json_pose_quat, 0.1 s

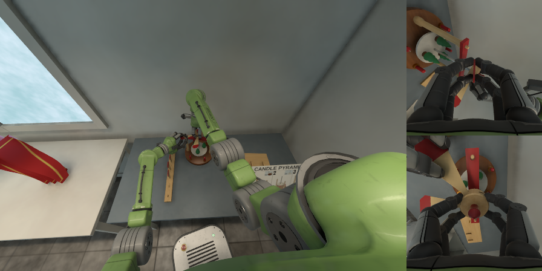R 626 -162 231, 0 -2 -100, 90 -44 1, 34, tips 18 -26 145, 18 25 145, -18 25 146, -18 -24 145. L 617 -67 230, 57 -74 -36, 50 -4 86, 0, tips 18 7 146, 18 -7 146, -18 -7 146, -18 6 146. Base. Camera 107 -24 862, 60 -20 -78, -31 -95 0
{"right": {"position": [0.626, -0.162, 0.231], "rotation": [0.010, 0.849, 0.528, -0.003], "gripper": 0.034, "thumb": [0.018, -0.026, 0.145], "index": [0.018, 0.025, 0.145], "middle": [-0.018, 0.025, 0.146], "ring": [-0.018, -0.024, 0.145]}, "left": {"position": [0.617, -0.067, 0.230], "rotation": [0.558, 0.717, 0.409, 0.078], "gripper": 0.000, "thumb": [0.018, 0.007, 0.146], "index": [0.018, -0.007, 0.146], "middle": [-0.018, -0.007, 0.146], "ring": [-0.018, 0.006, 0.146]}, "base": [0.000, 0.000, 0.000]}

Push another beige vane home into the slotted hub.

{"right": {"gripper": 0.019, "thumb": [0.018, -0.002, 0.136], "index": [0.021, -0.010, 0.128], "middle": [-0.015, -0.010, 0.131], "ring": [-0.015, 0.011, 0.127]}, "left": {"position": [0.617, -0.072, 0.229], "thumb": [0.018, -0.007, 0.139], "index": [0.018, 0.013, 0.135], "middle": [-0.018, 0.013, 0.135], "ring": [-0.018, -0.014, 0.135]}}
